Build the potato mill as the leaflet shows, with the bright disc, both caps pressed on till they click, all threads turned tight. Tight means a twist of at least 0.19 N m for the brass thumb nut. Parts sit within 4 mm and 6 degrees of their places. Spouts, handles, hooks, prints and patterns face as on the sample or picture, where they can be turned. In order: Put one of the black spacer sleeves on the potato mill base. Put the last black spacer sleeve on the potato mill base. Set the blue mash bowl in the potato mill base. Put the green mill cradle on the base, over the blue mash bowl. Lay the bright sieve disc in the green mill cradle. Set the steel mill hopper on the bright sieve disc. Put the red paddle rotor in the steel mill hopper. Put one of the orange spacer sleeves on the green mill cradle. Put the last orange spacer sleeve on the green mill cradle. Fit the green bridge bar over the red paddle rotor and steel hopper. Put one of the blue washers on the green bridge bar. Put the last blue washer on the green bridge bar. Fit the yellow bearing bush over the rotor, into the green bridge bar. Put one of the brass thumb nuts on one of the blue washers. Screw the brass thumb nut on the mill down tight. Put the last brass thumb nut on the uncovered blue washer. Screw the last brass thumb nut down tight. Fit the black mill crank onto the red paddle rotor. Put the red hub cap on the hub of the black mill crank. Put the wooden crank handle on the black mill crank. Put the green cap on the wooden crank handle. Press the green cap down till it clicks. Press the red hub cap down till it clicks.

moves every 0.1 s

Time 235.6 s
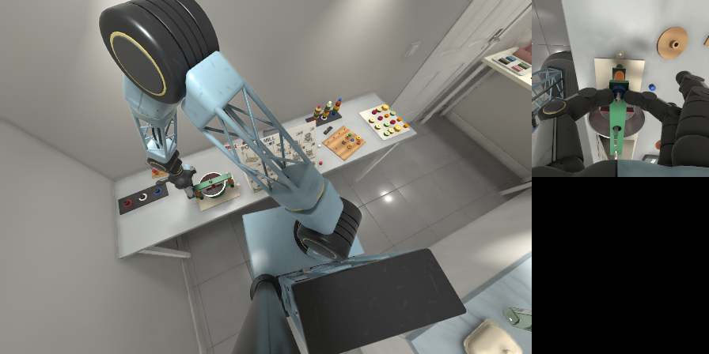C563 R405704341500600500460500592014t500478659i530595676m500515661r470594677e462537323

R500499500t500499500m500501500
hold
Rt500498500m500502500
Rt500496500i500512494m500506500r500513493
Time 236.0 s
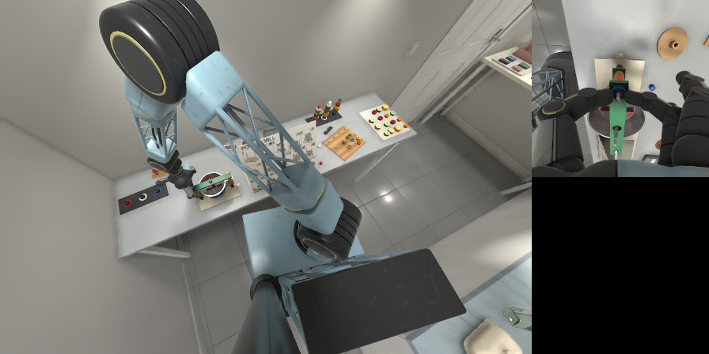C563 R405704341500600500460500592015t500477658i530595676m500516661r470594677e462536322

Rt500494500i500520489m500508500r500517491
Rt500497500i500520488r500517490
Ri500516489r500516489
Ri500512491r500514489
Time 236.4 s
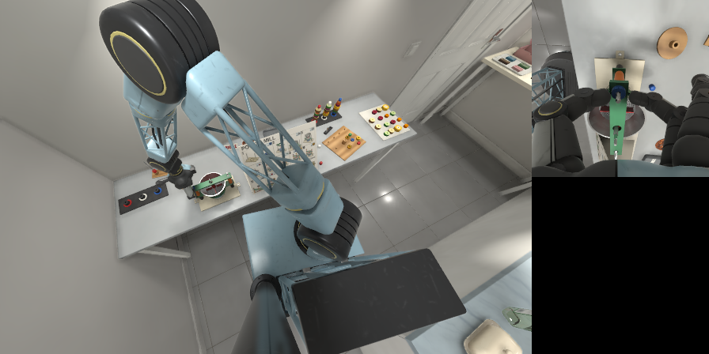C563 R405704341500600500460500592027t500473658i530616664m500523661r470612666e462536323

Rt500501500r500512491
Ri500505496
hold
Ri500501499
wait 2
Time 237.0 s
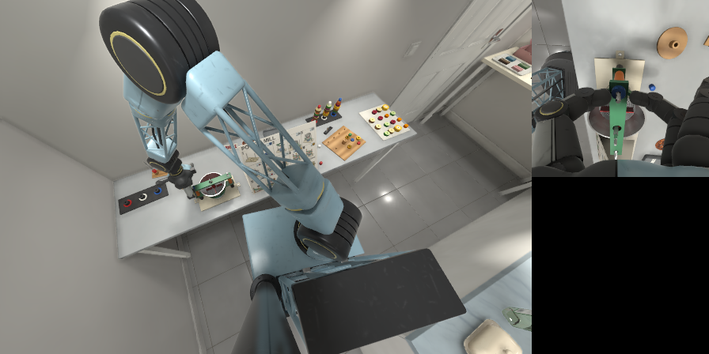C563 R405704341500600500460500592026t500474658i530623658m500524661r470624657e462536322

hold
hold
R501501500i500502498
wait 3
R500489500t500499500m500501500
